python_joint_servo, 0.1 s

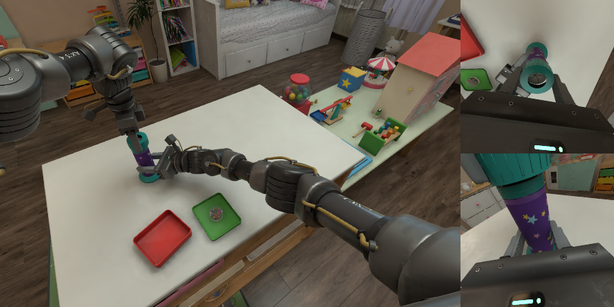R joints 57 -4 -78 39 -11 20 -130, 679 173 843, 36 90 -24, 93 -37 0, 49. L joints 100 2 -123 42 -74 31 51, 679 169 948, 0 0 -100, 99 16 0, 59. Torso joints 727. Camera 129 -15 1423, 67 -13 -73, -19 -98 0
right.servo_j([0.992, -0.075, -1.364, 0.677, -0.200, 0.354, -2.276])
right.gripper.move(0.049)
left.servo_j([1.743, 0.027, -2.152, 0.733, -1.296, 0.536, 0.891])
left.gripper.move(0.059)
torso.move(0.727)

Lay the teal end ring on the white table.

right.servo_j([0.993, -0.073, -1.363, 0.680, -0.200, 0.354, -2.276])
right.gripper.move(0.036)
left.servo_j([1.741, 0.025, -2.149, 0.727, -1.300, 0.534, 0.903])
left.gripper.move(0.046)
